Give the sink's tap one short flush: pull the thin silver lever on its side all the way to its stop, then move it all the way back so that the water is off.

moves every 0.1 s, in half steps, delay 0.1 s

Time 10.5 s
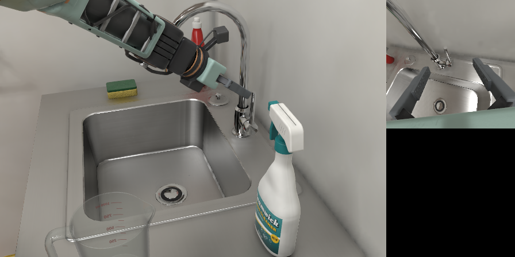C532 R520595440562562549560504420079e438507344

hold
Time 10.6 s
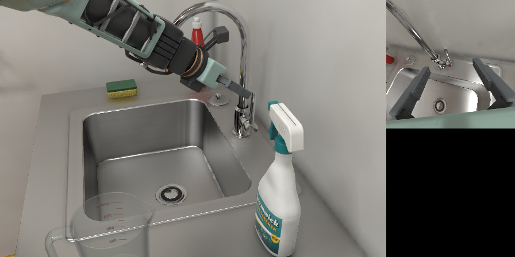C532 R520595440562562549560504420079e438507344

done
